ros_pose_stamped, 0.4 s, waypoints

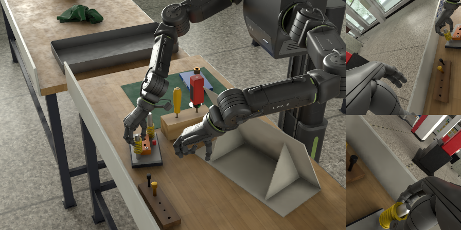R 598 83 98, 1 4 -100, 93 36 2, 26, tips 13 18 105, 20 57 106, 6 56 106, -8 34 52, -18 33 47. L 524 447 295, -1 0 -100, -83 56 0, 56, tips 12 -5 105, 20 -74 106, 5 -74 106, -8 -34 56, -18 -33 50. Base. Camera 873 1370 1093, -25 -79 -56, -95 31 -1
right_pose: {position: {x: 0.5976, y: 0.0829, z: 0.0982}, orientation: {x: -0.565, y: -0.825, z: -0.018, w: 0.007}}
right_gripper: {position: 0.0260}
right_thumb: {thumb_x: 0.0126, thumb_y: 0.0180, thumb_z: 0.1048}
right_index: {index_x: 0.0202, index_y: 0.0567, index_z: 0.1061}
right_middle: {middle_x: 0.0057, middle_y: 0.0565, middle_z: 0.1055}
right_ring: {ring_x: -0.0084, ring_y: 0.0340, ring_z: 0.0516}
right_little: {little_x: -0.0180, little_y: 0.0330, little_z: 0.0469}
left_pose: {position: {x: 0.5235, y: 0.4474, z: 0.2951}, orientation: {x: 0.468, y: -0.884, z: -0.001, w: 0.003}}
left_gripper: {position: 0.0564}
left_thumb: {thumb_x: 0.0125, thumb_y: -0.0048, thumb_z: 0.1047}
left_index: {index_x: 0.0203, index_y: -0.0740, index_z: 0.1057}
left_middle: {middle_x: 0.0054, middle_y: -0.0737, middle_z: 0.1058}
left_ring: {ring_x: -0.0081, ring_y: -0.0338, ring_z: 0.0555}
left_little: {little_x: -0.0178, little_y: -0.0331, little_z: 0.0500}
base: {forward: 0.0000, left: 0.0000, turn_left: 0.000}

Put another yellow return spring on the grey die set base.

right_pose: {position: {x: 0.5990, y: 0.0863, z: 0.0927}, orientation: {x: -0.566, y: -0.824, z: -0.019, w: 0.007}}
right_gripper: {position: 0.0109}
right_thumb: {thumb_x: 0.0128, thumb_y: 0.0247, thumb_z: 0.1041}
right_index: {index_x: 0.0195, index_y: 0.0522, index_z: 0.1052}
right_middle: {middle_x: 0.0057, middle_y: 0.0545, middle_z: 0.1049}
right_ring: {ring_x: -0.0084, ring_y: 0.0341, ring_z: 0.0514}
right_little: {little_x: -0.0177, little_y: 0.0330, little_z: 0.0469}
left_pose: {position: {x: 0.5235, y: 0.4472, z: 0.2953}, orientation: {x: 0.468, y: -0.884, z: -0.001, w: 0.003}}
left_gripper: {position: 0.0566}
left_thumb: {thumb_x: 0.0122, thumb_y: -0.0044, thumb_z: 0.1047}
left_index: {index_x: 0.0203, index_y: -0.0742, index_z: 0.1057}
left_middle: {middle_x: 0.0054, middle_y: -0.0743, middle_z: 0.1059}
left_ring: {ring_x: -0.0081, ring_y: -0.0338, ring_z: 0.0549}
left_little: {little_x: -0.0174, little_y: -0.0333, little_z: 0.0500}
